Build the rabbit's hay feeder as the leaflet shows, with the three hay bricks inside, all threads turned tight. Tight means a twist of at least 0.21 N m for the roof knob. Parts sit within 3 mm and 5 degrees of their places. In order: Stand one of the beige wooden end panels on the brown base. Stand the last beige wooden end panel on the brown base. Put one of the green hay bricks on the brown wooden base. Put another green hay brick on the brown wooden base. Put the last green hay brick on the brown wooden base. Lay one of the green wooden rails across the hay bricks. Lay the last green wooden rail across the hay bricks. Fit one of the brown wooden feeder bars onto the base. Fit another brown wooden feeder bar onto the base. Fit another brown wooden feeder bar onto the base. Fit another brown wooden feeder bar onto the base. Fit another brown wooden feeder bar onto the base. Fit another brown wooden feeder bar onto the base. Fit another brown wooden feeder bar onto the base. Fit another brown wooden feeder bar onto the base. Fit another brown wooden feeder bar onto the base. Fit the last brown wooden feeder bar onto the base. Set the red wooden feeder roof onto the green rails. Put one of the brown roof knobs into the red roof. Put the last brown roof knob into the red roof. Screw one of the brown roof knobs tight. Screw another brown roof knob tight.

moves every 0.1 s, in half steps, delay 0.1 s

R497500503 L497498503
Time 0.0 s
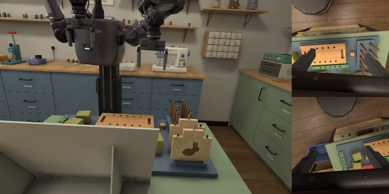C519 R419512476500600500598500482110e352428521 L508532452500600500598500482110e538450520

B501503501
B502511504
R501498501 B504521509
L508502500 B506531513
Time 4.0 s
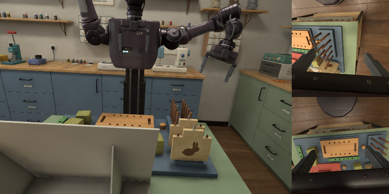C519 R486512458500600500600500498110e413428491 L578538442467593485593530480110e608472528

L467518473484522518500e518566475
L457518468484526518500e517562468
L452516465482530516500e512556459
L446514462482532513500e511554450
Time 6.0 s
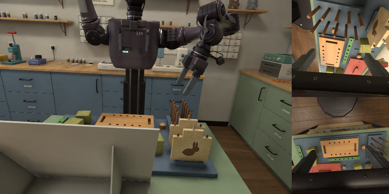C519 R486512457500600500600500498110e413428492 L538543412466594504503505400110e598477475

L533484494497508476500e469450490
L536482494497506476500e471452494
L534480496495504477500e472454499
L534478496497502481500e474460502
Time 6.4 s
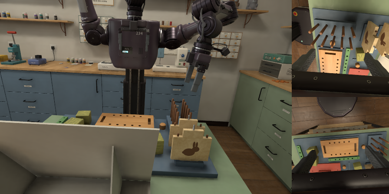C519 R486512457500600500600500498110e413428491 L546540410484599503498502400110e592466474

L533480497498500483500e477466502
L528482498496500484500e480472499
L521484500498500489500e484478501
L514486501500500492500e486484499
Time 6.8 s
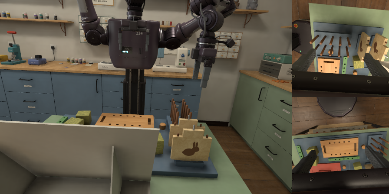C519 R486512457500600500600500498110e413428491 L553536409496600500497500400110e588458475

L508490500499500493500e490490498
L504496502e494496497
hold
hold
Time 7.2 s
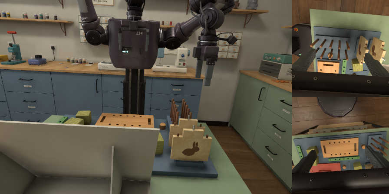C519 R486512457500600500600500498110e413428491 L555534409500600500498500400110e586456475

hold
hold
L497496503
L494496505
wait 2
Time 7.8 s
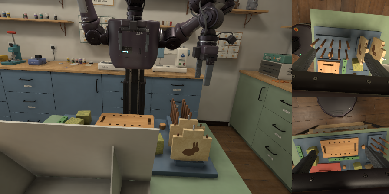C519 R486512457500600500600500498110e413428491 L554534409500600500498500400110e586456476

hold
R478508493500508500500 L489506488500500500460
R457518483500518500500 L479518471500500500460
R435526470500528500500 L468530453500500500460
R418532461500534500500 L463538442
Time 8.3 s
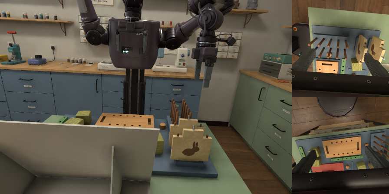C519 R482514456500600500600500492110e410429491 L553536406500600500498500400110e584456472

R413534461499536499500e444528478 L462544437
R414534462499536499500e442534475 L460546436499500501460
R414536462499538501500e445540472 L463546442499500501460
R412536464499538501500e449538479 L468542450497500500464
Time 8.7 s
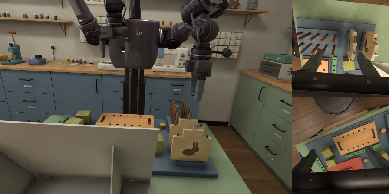C519 R463522446501600500594499465110e398434487 L544546391500600501498501400070e572461460

R414536462499536501500e448540482 L479534465
R414536462499536501500e451544482 L487524480
R414536462500538500500 L493512493
R414536459500538500500 L499502501500500500500
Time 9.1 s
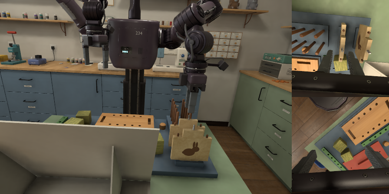C519 R444531437501600500580500440110e385444484 L539554382500600500498500400034e564466452

R414538459499538501500
R415540461499536501500
R418538461499536501500
R424538464499534501500
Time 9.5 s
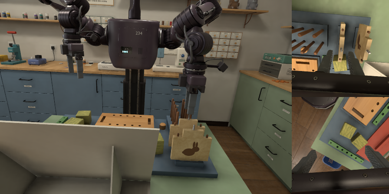C519 R425540428501600500559500419110e376452484 L539554382500600500498500400034e564466452

R442532472499526501500
R463524483499516501500
R483512494499508501500
hold
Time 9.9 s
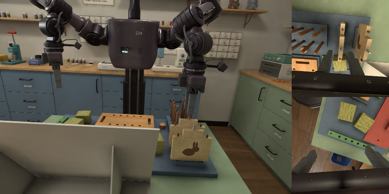C519 R411547421501600500541500409110e372457483 L539554382500600500498500400034e564466452

hold
hold
hold
R501496501 L501500501
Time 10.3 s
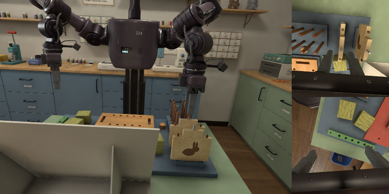C519 R411548421500600500541500409110e372457483 L539554382500600500498500400034e564466452

R503496503 L504500502
hold
hold
R501498501
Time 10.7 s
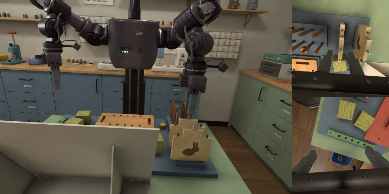C519 R411547421500600500541500409110e372457483 L539554382500600500498500400034e564467452

hold
L503508503
L503526503
L504540502
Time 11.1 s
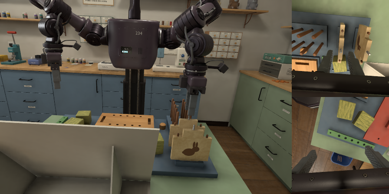C519 R411547421500600500541500409110e373457483 L539556382500600500498500400034e564467452

L503544500e501536486
L501540501
L501534504
L501522504
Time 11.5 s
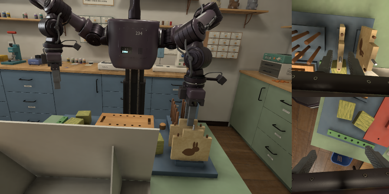C519 R411547421500600500541500409110e373457483 L540565382500600500498500400034e565473450

hold
hold
L500498503500500500466
hold
hold
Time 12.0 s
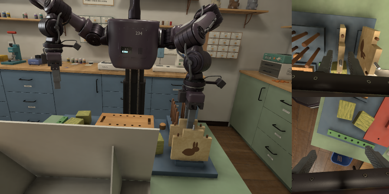C519 R411547421500600500541500409110e372457483 L540567382500600500498500400034e565474450

hold
hold
hold
hold
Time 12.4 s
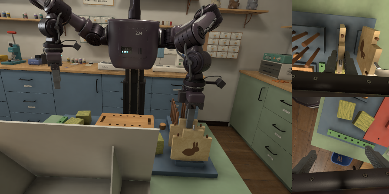C519 R411547421500600500541500409110e373457483 L540567382500600500497500400011e565474449

hold
L500496503
L500480503
L500460503
L493442507500504500500
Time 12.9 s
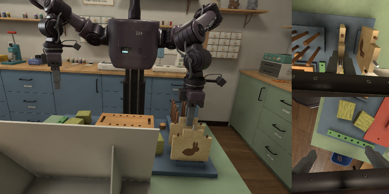C519 R411547421500600500541500409110e373457483 L540565382500600500498500400011e565474450

L482434513500510500500
L462442524500520500500
L445456532500530500500
L436470534500534500500
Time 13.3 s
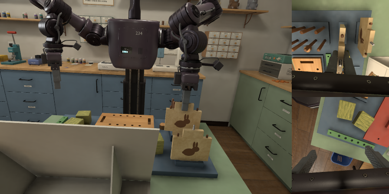C519 R411547421500600500541500409110e372457483 L533552385500600500486500401011e564467452

L435480535500534500500e477480502
L435488535500534500500e474480502
L436490537500536500500
L436492537500536500500
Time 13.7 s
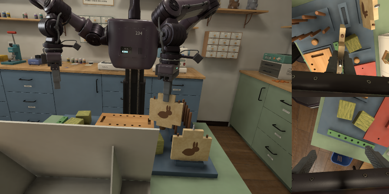C519 R411547421500600500541500409110e373457483 L519549392500600500460500408011e561462453

L436496537501534501500
L436500534501534501500
L436500534499534501500
L436502537499534501500
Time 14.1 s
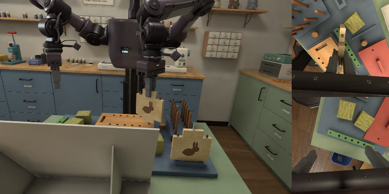C519 R411547421500600500541500409110e373457483 L504548400500600500437501423011e555459453

L438502535500536500500
L438504535500536500500
L438504535500534500500e456494497
L438506535501534501500e453494499
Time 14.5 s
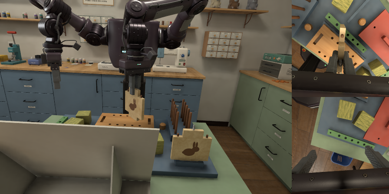C519 R411547421500600500541500409110e373457483 L489549407500600500418500443011e548458452

L438506535500534503500
L436508537499534501500
L436510537500534500500
L436512534500536500500
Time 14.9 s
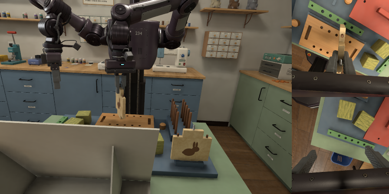C519 R411547421500600500541500409110e373457483 L475551415500600500406500466011e538457452

L438514533499536501500
L441516533499532501500
L446516533500530500500
L461518525500522500500
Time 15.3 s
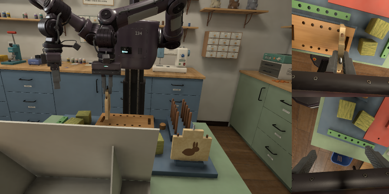C519 R411547421500600500541500409110e373457483 L460555422500600500400500492011e527459452

L475516517501514501500
L488508508501508501500
hold
hold
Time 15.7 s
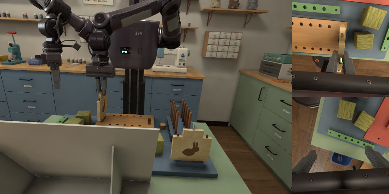C519 R411548421500600500541500409110e373457483 L455558424500600500400500502011e521460453

hold
L503498503
hold
L503502503
L504506502
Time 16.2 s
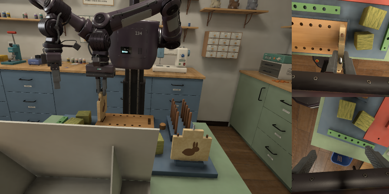C519 R411547421500600500541500409110e373457483 L455558424500600500400500502011e521460452

L504512502
L504514502
L503516503
L503516503
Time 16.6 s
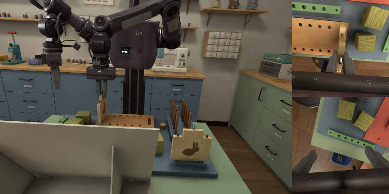C519 R411547421500600500541500409110e373457483 L456561424500600500400500502011e521462452

L503512503
hold
hold
L501502501499500499517
hold
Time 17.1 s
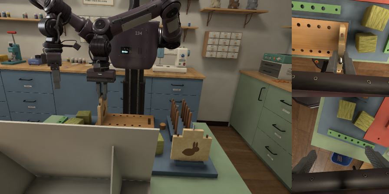C519 R411547421500600500541500409110e373457483 L456563424500600500400500502011e521463451

hold
hold
hold
hold
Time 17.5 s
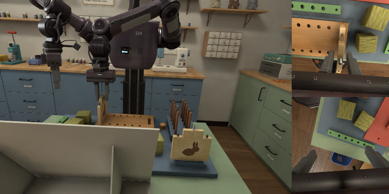C519 R411548421500600500541500409110e373457483 L455564424501600500400501502028e520464451

R503498503500504500500 L503484503
R503498503500512500500e506496495 L503460503e502476511
R503498503500514500500 L503458503e505486506
L503478503e507514490
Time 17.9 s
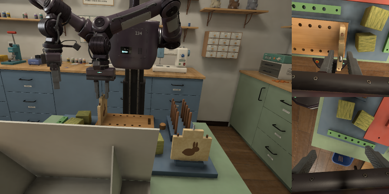C519 R411548421500600500537500407110e373457483 L455560424501600500400501502028e521461452

Le509534481
Le508540479
R501498501500508500500 L512484495500496500506
R503498503500524500500 L528456486500488500500e517478506
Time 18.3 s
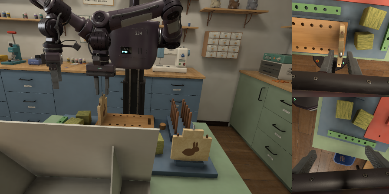C519 R411548421500600500534500406110e373457483 L456557424500600500400500502028e523466449

R503498506500534500500 L544450474500476500500e526462514
R503496503499536501500 L561470463500468500500e534472510
R503498500499536501500 L570488455500464500500e538492500
R503498500500536500500 L572496451500464500500e540504493
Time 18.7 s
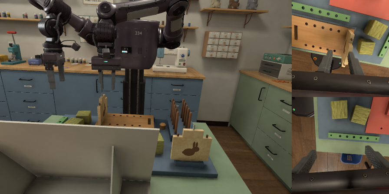C519 R411547421500600500512500401110e372458482 L464549418500600500401500486034e530460451

R501498501500536500500 L572498451500464500500e537508493
R501498501500538500500 L570498452500462500500e536510494
R501498504500538500500 L570498455500462500500e531512496
R503498503500536500500 L570500455500464500500e529512496
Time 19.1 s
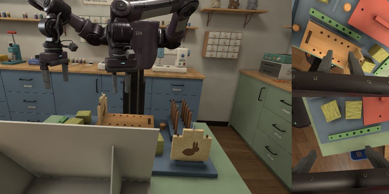C519 R411547421500600500483500402110e372459482 L480549407500600500409500458034e540461450

R503500503500536500500 L571500454500464500500
R503498503500536500500 L571500454499462499500
R503498503500536500500 L571504454499462499500
R501498501500536500500 L571504454500464500500
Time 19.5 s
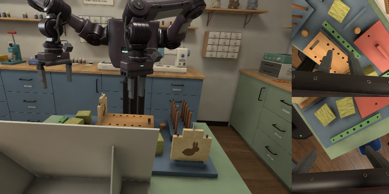C519 R411547421500600500456500410110e371460482 L495549396500600500425500434034e547463449

R501498501500536500500 L570502455500464500500
R503498503500538500500 L571502454500462500500
R503498503499538501500 L571504454500464500500
R501498501499536501500e505498493 L570506455499464499500
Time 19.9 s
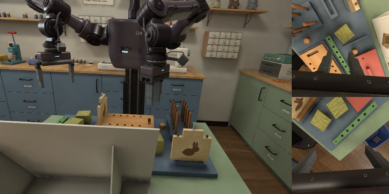C519 R411547421500600500432500427110e370462481 L511550385500600501447501415034e550467448

R503498503500534500500 L570506455499462499500
R503498503500534500500 L570506455499462501500
R501500501500530500500 L568510456500464500500
R501498501500522500500 L567512458500466500500e446540482
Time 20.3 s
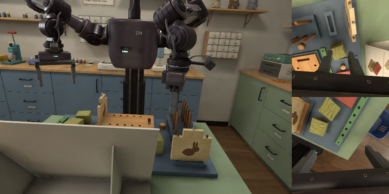C519 R411547421500600500414500448110e370462481 L526551374499600500474500404034e549472446

R500498503500512500500 L554510464499472499500e452536487
L539506478497480500500
L524506491497488500500
R503498503
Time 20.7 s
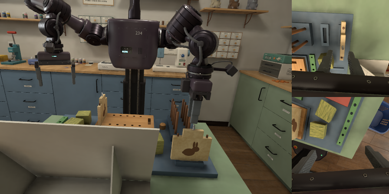C519 R411547421500600500409500458110e370462481 L538554365500600500495500400034e541479443

L503502506
hold
hold
hold
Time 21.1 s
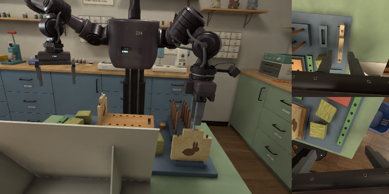C519 R411547421500600500409500458110e370462481 L539554364500600500497500400034e540480442

hold
L502500509
hold
L502498509500498500500
hold
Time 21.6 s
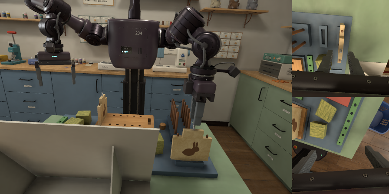C519 R411547421500600500409500458110e370462481 L539554364500600500497500400034e541480443

L501500507
L503504506e486518497
L504518504e479534495
L501534504e489534494
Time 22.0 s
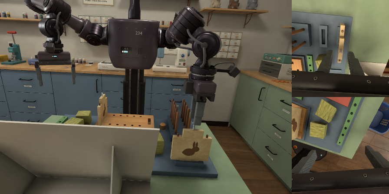C519 R411547421500600500409500458110e370463481 L539555364500600500498500400034e540481442

L500544506e499524499
L503544506500500500500e500524497
L503538506e497524497
L501530507e496522498
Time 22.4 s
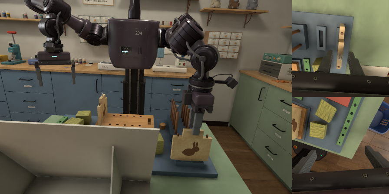C519 R411547421500600500409500458110e370463481 L539563364500600500498500400034e540486441

L501516507e496516498
Le496508498
hold
hold
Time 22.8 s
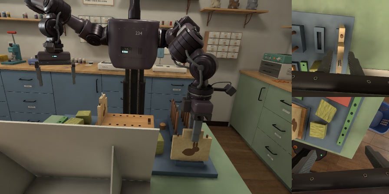C519 R411547421500600500409500458110e370462481 L539568364500600500498500400034e541488441

hold
L501500507500500500466
hold
hold
hold
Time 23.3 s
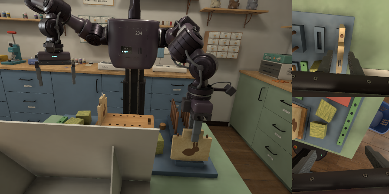C519 R411547421500600500409500458110e370462481 L539568364500600500498500400034e540488441

hold
hold
hold
hold
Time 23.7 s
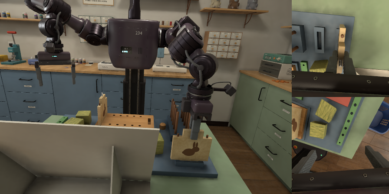C519 R411547421500600500409500458110e370462481 L539568364500600500498500400011e540488441

R503498503500510500500 L501488507
R503498503500526500500 L501468507
R500498503500534500500 L499450514500504500500
R500498503499536499500 L493440525500512500500
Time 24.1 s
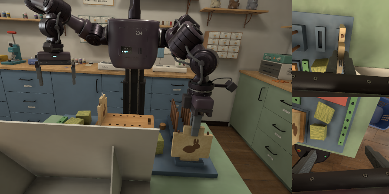C519 R411547421500600500405500470110e370463481 L539563364500600500497500400011e540487441

R501498504499538499500 L487448536500522500500
R501500504500538500500e507498493 L482466549501530501500
R503500503501536501500 L478480556501536501500
R503498500499536501500 L476486554500538500500
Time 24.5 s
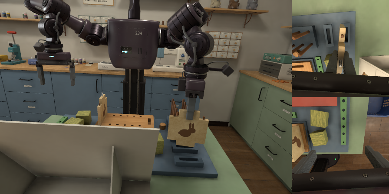C519 R411548421501600500400501498110e369464481 L536554372500600500478500402011e549475445

R501498501499538501500 L475490553500538500500
R500498503500538500500 L472494553501536501500
R500498503500536500500 L474494551501536501500
R501498501500536500500 L475496553500538500500e519480515
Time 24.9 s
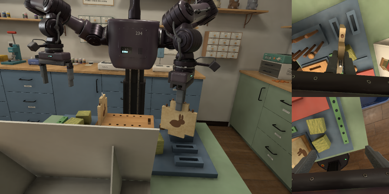C519 R411547421500600500404500527110e369465480 L530552383500600500451500413011e559468450

R503500503500536500500 L477498551500538500500e516482515
R501500504500536500500 L477500551500536500500e512486513
R500498503500538500500 L477502551500536500500e511488512
R501498501500538500500e509488498 L475502553501536501500
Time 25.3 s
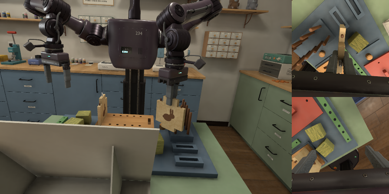C519 R411548421500600500415500553110e369466480 L524553394501600500428500430011e564463454

R501498501500536500500 L474502551501538501500
R501498504500536500500e506492497 L477504551500538500500
R500498503500536500500 L477504551500536500500
R501498501499536501500 L475504550500536500500
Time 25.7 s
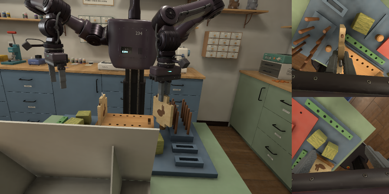C519 R411547421500600500434500575110e369464481 L518554405501600500411501454011e567461457

R501500501499538501500 L475506550500538500500
R501498501500536500500 L477508551501538501500
R501498501500536500500 L477508551501536501500
R501498504500538500500 L477510549500534500500
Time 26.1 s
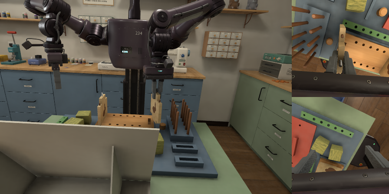C519 R411547420500600500458500591110e369465480 L513556416500600500402500481011e569460458

R501498504500538500500 L481510542500530500500e492494500
R501498501499536499500e504496496 L487510531500522500500e493496498
R501500501499528499500 L492508518500512500500e494500497
R503498503500512500500
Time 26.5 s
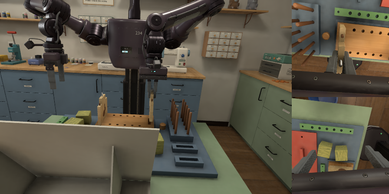C519 R411547420500600500486500599110e369465480 L508558423501600500400501501011e568459459

Re507492496 L501500504
hold
hold
hold
